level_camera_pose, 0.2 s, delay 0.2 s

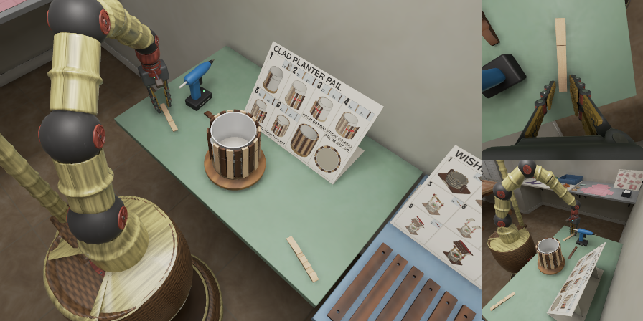R -298 974 906, 2 100 -4, -89 0 -46, 32. Base. Camera 1001, 0 83 55, 100 0 0
R426743476502600496411500454032 B500500500

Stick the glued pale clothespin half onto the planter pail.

R426743477502600496411500454016
